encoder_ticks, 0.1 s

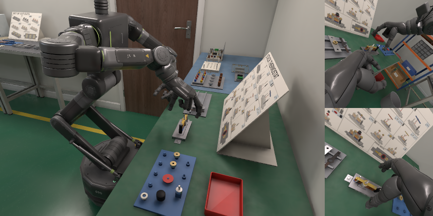R joints 103 64 -105 114 58 -62 64, 510 -288 90, 0 0 -100, 100 -6 0, 96, tips 16 -10 124, 22 105 125, 6 100 127, -10 40 66, -21 39 59. L joints 53 27 -80 105 74 -10 61, 368 -153 70, -42 -88 -21, -90 43 0, 19, tips 15 -23 125, 15 -71 125, 6 -44 74, -10 -40 66, -21 -39 60. Torso joints 251. Base. Camera 628 -962 491, -25 83 -50, 95 30 1
3221,2775,855,3341,2703,1341,2771,96,16,-10,124,22,105,125,6,100,127,-10,40,66,-21,39,59,2652,2356,1137,3239,2890,1939,2740,19,15,-23,125,15,-71,125,6,-44,74,-10,-40,66,-21,-39,60,251,0,0,2048

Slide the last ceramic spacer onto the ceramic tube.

3221,2774,855,3341,2703,1341,2771,96,15,-13,123,24,105,125,6,106,125,-10,40,65,-22,39,59,2652,2356,1137,3239,2891,1939,2740,20,15,-23,125,14,-71,125,6,-44,75,-10,-41,66,-21,-39,60,251,0,0,2048
